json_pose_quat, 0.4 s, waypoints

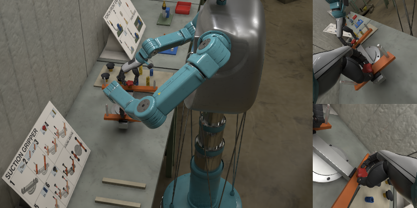R 428 -131 942, 0 0 -100, 99 15 0, 30, tips 14 24 124, 24 70 125, 6 70 125. L 406 98 940, 1 1 -100, -6 100 1, 30, tips 16 -24 124, 24 -70 125, 6 -69 125. Base. Camera 20 1511 2167, 13 -77 -63, -99 -17 1
{"right": {"position": [0.428, -0.131, 0.942], "rotation": [0.002, -0.650, -0.760, -0.001], "gripper": 0.030, "thumb": [0.014, 0.024, 0.124], "index": [0.024, 0.070, 0.125], "middle": [0.006, 0.070, 0.125]}, "left": {"position": [0.406, 0.098, 0.940], "rotation": [0.003, -0.029, 1.000, 0.003], "gripper": 0.030, "thumb": [0.016, -0.024, 0.124], "index": [0.024, -0.070, 0.125], "middle": [0.006, -0.069, 0.125]}, "base": [0.000, 0.000, 0.000]}

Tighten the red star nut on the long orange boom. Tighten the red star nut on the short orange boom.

{"right": {"position": [0.428, -0.133, 0.941], "rotation": [-0.002, -0.855, -0.519, -0.001], "gripper": 0.015, "thumb": [0.018, 0.051, 0.115], "index": [0.022, 0.056, 0.121], "middle": [0.006, 0.057, 0.120]}, "left": {"position": [0.405, 0.097, 0.941], "rotation": [0.002, 0.286, 0.958, -0.001], "gripper": 0.015, "thumb": [0.018, -0.051, 0.116], "index": [0.022, -0.057, 0.122], "middle": [0.006, -0.056, 0.121]}}
